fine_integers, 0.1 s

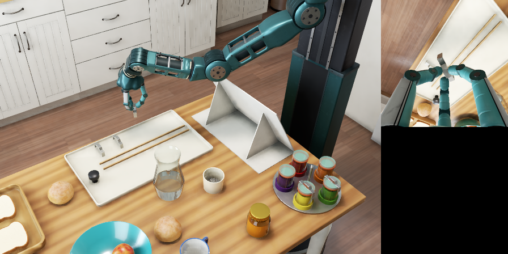R 512 -397 168, 0 0 -100, 0 100 0, 14, tips 0 -13 152, 15 9 152, -14 8 151. Base. Camera 1207 709 1155, -51 -57 -65, -75 67 0
51212,-39661,16813,-39,31401,7,1424,0,-1327,15191,1493,862,15223,-1365,788,15137,0,0,0

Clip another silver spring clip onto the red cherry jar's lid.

51207,-39656,16850,-57,31403,13,30,0,-999,15011,741,411,14906,-798,778,14930,-480,-2,89
